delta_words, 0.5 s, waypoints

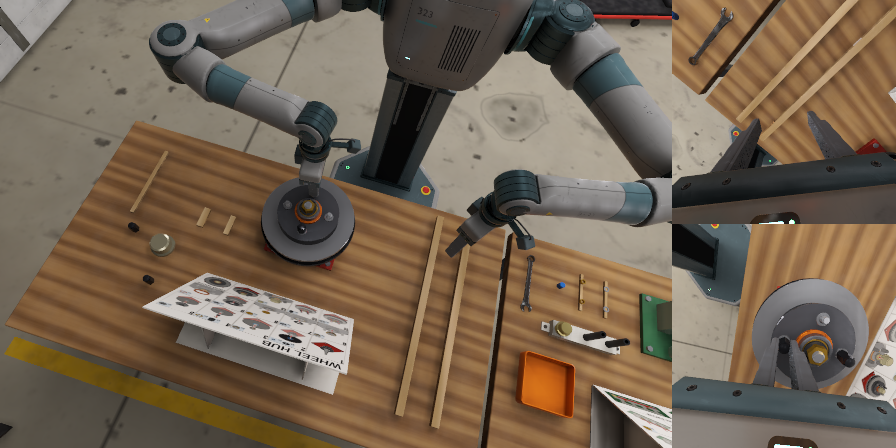R 0 883 481, 1 100 0, -18 0 -98, 18. L 371 866 332, 0 100 0, -81 0 -59, 80. Base. Camera 1044, 6 92 39, 100 -6 0

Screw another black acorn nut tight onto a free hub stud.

R right 0 ccw 11 open 10 L left 1 B500500500
